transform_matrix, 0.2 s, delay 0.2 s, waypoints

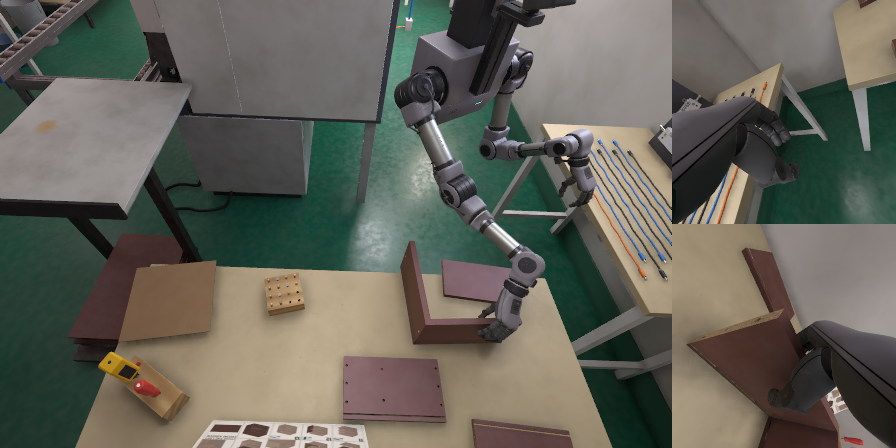R 674 -339 887, -23 -44 -87, 88 -47 0, 41, tips 15 19 124, 23 75 125, 5 75 125, -13 76 122, -34 77 110. L 463 278 923, -1 -1 -100, -100 -1 1, 36, tips 15 -21 125, 23 -72 125, 5 -72 125, -13 -73 121, -34 -73 109. Base. Camera 766 -936 1855, -52 32 -79, 49 87 3
right matrix: 0.405 0.884 -0.235 0.674 0.768 -0.468 -0.437 -0.339 -0.496 -0.003 -0.868 0.887; gripper: 0.041; thumb: 0.015 0.019 0.124; index: 0.023 0.075 0.125; middle: 0.005 0.075 0.125; ring: -0.013 0.076 0.122; little: -0.034 0.077 0.110
left matrix: 0.006 -1.000 -0.006 0.463 -1.000 -0.006 -0.010 0.278 0.010 0.006 -1.000 0.923; gripper: 0.036; thumb: 0.015 -0.021 0.125; index: 0.023 -0.072 0.125; middle: 0.005 -0.072 0.125; ring: -0.013 -0.073 0.121; little: -0.034 -0.073 0.109
base: 0.000 0.000 0.000

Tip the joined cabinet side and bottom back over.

right matrix: 0.406 0.884 -0.233 0.674 0.764 -0.468 -0.445 -0.338 -0.502 0.003 -0.865 0.887; gripper: 0.033; thumb: 0.015 0.023 0.124; index: 0.023 0.071 0.125; middle: 0.005 0.071 0.125; ring: -0.013 0.071 0.122; little: -0.033 0.074 0.110
left matrix: 0.006 -1.000 -0.006 0.463 -1.000 -0.006 -0.010 0.277 0.010 0.006 -1.000 0.923; thumb: 0.014 -0.021 0.124
